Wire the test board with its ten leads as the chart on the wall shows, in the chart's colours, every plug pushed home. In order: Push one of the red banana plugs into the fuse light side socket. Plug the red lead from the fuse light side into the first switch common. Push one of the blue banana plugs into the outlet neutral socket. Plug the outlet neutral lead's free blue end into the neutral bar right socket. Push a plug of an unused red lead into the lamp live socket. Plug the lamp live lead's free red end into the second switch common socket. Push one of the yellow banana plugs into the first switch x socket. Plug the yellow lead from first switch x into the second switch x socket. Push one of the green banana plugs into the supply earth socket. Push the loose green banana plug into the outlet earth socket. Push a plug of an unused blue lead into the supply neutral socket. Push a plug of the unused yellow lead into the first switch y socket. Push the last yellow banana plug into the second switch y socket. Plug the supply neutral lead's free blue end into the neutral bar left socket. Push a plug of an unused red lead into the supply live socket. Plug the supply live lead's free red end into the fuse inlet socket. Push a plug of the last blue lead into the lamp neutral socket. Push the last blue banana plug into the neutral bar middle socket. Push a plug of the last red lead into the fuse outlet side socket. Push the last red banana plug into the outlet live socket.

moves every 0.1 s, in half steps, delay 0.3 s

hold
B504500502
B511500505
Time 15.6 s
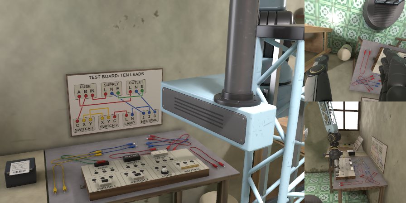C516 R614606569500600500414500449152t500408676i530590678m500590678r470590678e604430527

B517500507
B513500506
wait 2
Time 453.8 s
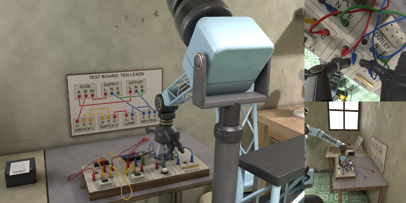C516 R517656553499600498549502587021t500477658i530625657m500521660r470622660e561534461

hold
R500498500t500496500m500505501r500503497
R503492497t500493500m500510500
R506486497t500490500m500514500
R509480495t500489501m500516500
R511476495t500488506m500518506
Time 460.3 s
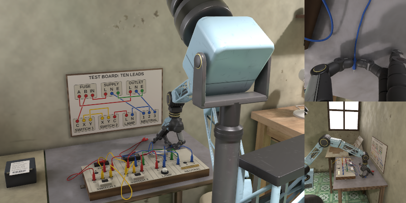C516 R530670628494600504425493566005t500483657i530610669m500511660r470611668e560561521

R503446497499508501500i500499500m500494497r500501499
R504438493496522504500t500505498i500498502m500493497r500501499
R507446487491536508500i500495503m500492496r500501499
R507458485490546512500t500506497i500494504m500491496r500501499e499486482
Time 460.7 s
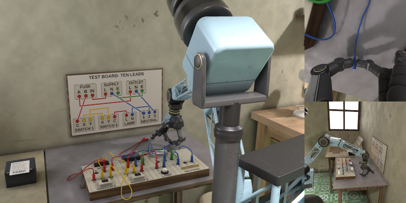C516 R530665628494600505425493566005t500484658i530617664m500511660r470615665e561560520

R509476483490554518500m500490495r500501499e502486482
R508488482491558520500t500507496i500494504r500501499e509486480
R510496485492558518500t500508496i500494504m500489494r500501499e508484476
R510498485494558520500e504480472
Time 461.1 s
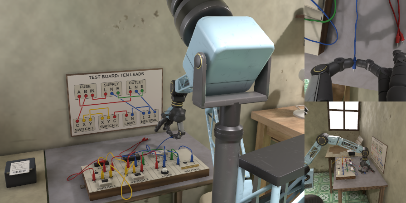C516 R531655626489599502445492583004t500484658i530611668m500511660r470611668e561557516

R507500485495556521500t500509495i500496502m500487493r500502498
R509498483498558521500
R510500485502558520500i500496502m500486492r500502498
R506500483505556520500t500510494i500495503r500503498
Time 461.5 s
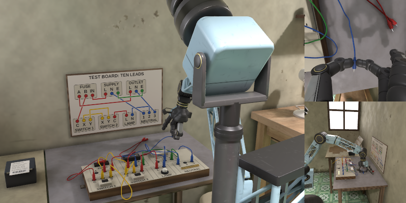C516 R532654622476597504484492598004t500484658i530605672m500511660r470608671e561553511

R509498483505556520500i500494503
R510498482508558520500
R508498482509558519500
R508500482512556516500i500498501r500503498
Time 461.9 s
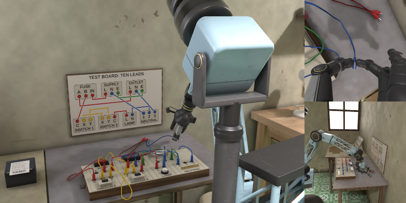C516 R533654620467593517525491596004t500484658i530600674m500511660r470604673e563548502

R507500485514556515500
R508498482515556513500
R506498480517556512500
R508500479515552510500
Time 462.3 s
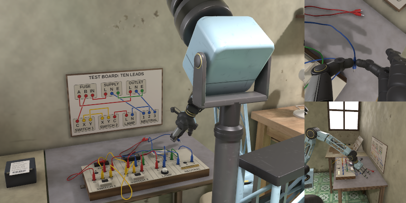C516 R535654617467587537562490578004t500484658i530596676m500511660r470605672e564542490

R506502480515546507500
R506504483513536505500
R502506487510524502500
R503504494503512500500
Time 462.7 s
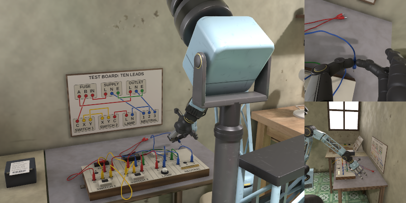C516 R537654614477579556587490549004t500484658i530595676m500511660r470606672e562538479

hold
hold
R502506496503500500500
R503512492507500502500t500508495i500499500m500488493
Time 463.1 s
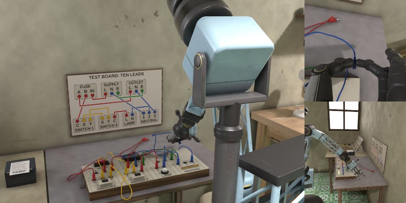C516 R538654611485576563593490535004t500484658i530595676m500511660r470606672e559537473

R505516487507500502500t500507496m500490495
R507514487506500503500t500506497m500491496
R506510486t500505497m500492496
R509510486m500493496
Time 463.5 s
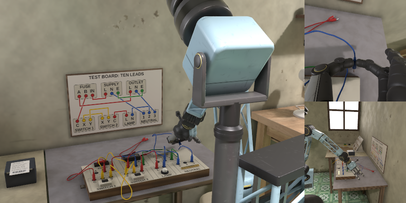C516 R538656610485574565593489534004t500484658i530594677m500511660r470606672e561537473

R502504490497498500500m500494497
R497502497496500498500t500504497
R499498499494500497500i500501500
R500498497493502496500i500502499
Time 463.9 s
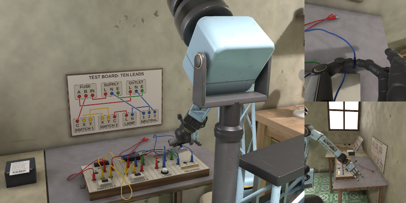C516 R539658608484573566593490534004t500484658i530594677m500511661r470606672e565536473

R503494497492502497500m500495497r500503498
R499496499492500497500i500502499r500504497
R501498499493500498500i500502499
R500498497494500497500t500504498i500502499
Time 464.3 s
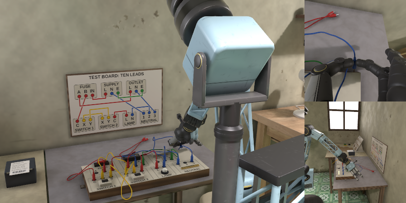C516 R539658607485576563593489535004t500484658i530595676m500511661r470606672e561536472

R500498497493502496500i500502499r500505497
R499496496485502493500
R500494497475504491500
R501492499469504488500
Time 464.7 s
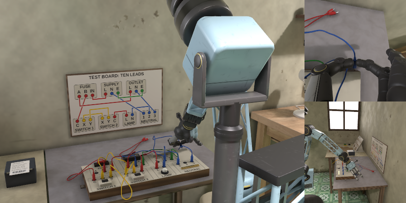C516 R539657607487579560593490535004t500484658i530597675m500512661r470605672e558537472

R503492497468504486500
R502492496468504486500
R502492496466504488500
R502494496466504488500i500502499
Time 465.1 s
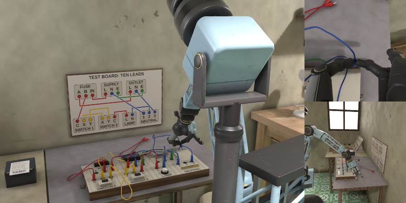C516 R540656606494590543593489534005t500484658i530598675m500512661r470609670e552538475

R502496496468504486500
R500496494469502488500
R500496494468502489500
R502498496466504488500
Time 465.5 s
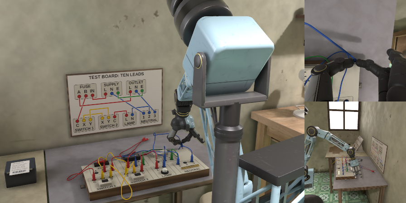C516 R540655604502597525593489534005t500484658i530599674m500512661r470609670e547541481

R500498497466504488500
R499500496466504488500
R502500496469502488500
R502502496479502492500
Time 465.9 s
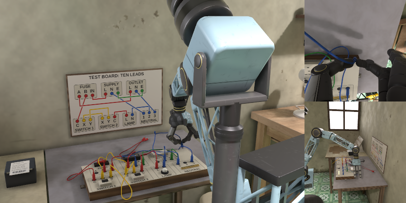C516 R541654603510599504593489534005t500484658i530600674m500512661r470609670e541546491

hold
R501500499497500500500
R500500500
hold
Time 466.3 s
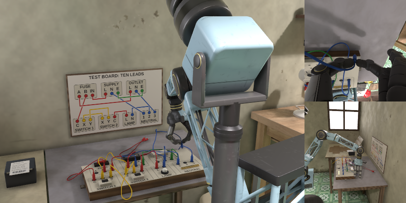C516 R541654602517598486593489534004t500484658i530600674m500512661r470609670e536552501

hold
hold
Rt500505497i500502499m500492496r500503498
R500498500t500509494i500504498m500485492r500504497
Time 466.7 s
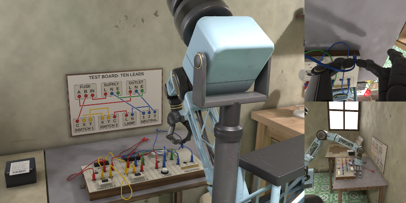C516 R541654601517598486593489535005t500484658i530600674m500512661r470609670e536552501

R499494501t500514491i500502499m500478486r500502498
R498486504t500515490i500497501m500477484r500499500
R498472504t500516490i500495503m500476484
R498458504i500495503r500502499
R499440501i500496502
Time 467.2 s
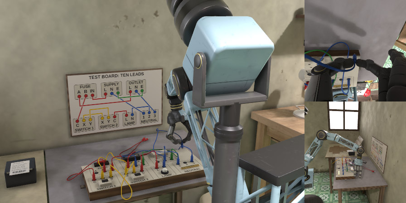C516 R541653602517598486593489535004t500484658i530602673m500512661r470608670e536552501

R499428496500502500500r500504498
R499428479500510503500
R501440458501520504500
R502462435503530506500i500499500r500498501
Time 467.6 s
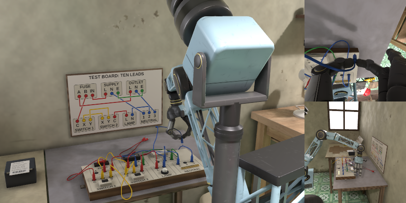C516 R541646602517598486593489535004t500484658i530597676m500512661r470606672e537551500

R502478418506540506500
R502490410507546507500m500475483r500497502
R502496407508550509500r500497502
R502502407508550509500
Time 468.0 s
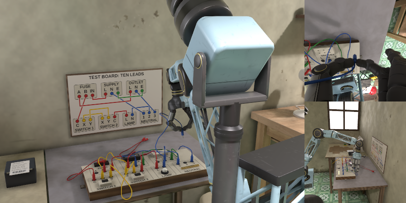C516 R541634595513598486597491523004t500484658i530595676m500512661r470607671e540546492

R502504410507546507500r500499500
R502512418506538506500
R502522429504530504500r500499500
R501534452501518501500r500497502
